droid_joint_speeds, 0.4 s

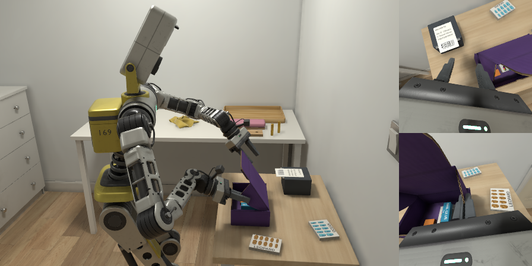R joints 14 49 -62 130 -34 -77 82, 418 -201 870, 92 -13 -37, -13 -99 4, 2. L joints 61 32 -74 113 34 -73 32, 495 34 922, 60 -27 -75, -63 -73 -24, 51. Torso joints 412. Base. Camera 176 -1286 1543, 7 93 -35, 100 -9 -3

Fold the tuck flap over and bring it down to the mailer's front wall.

[0.00, 0.00, 0.00, 0.00, 0.00, 0.00, 0.00, 1.00, 0.64, -0.60, -0.05, -0.73, 1.01, -0.41, -1.25, 0.54, 0.000, 0.000, 0.000, 0.000]
